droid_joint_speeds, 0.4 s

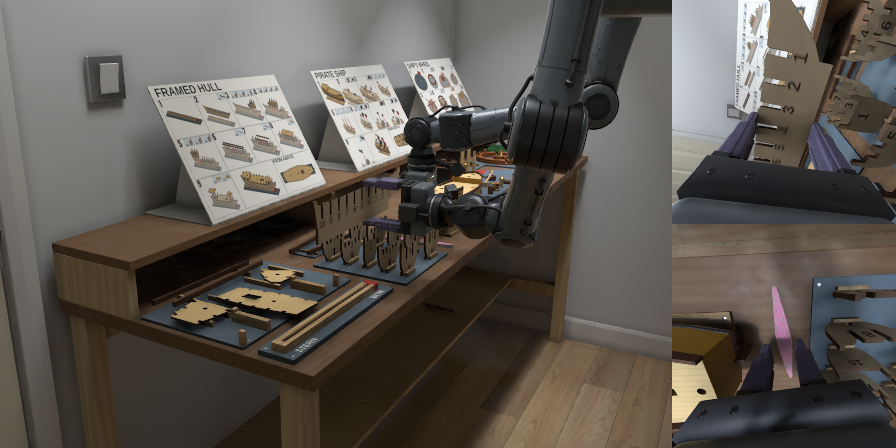R joints 5 -5 -28 78 30 -84 -10, 421 -70 855, 0 0 -100, -13 99 0, 32. L joints 1 27 -73 81 73 2 127, 422 173 955, 100 -1 0, 0 -2 -100, 69. Torso joints 774. Base. Camera -147 1286 1277, 48 -83 -28, -86 -50 -1

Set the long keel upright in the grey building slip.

[0.02, 0.16, -0.15, 0.35, -0.17, -0.33, -0.25, 0.66, 0.00, 0.00, 0.00, 0.00, 0.00, 0.00, 0.00, 0.37, 0.000, 0.000, 0.000, 0.000]
